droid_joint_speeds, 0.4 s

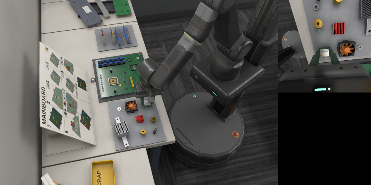R joints 1 39 97 0 43 -64, 506 -74 873, 0 0 -100, 89 -46 0, 34. Torso joints 449. Base. Camera 948 420 1882, -36 -45 -82, -79 61 1

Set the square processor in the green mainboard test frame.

[0.00, 0.00, 0.00, 0.00, 0.00, 0.00, 0.83, 0.000, 0.000, 0.000, 0.000]
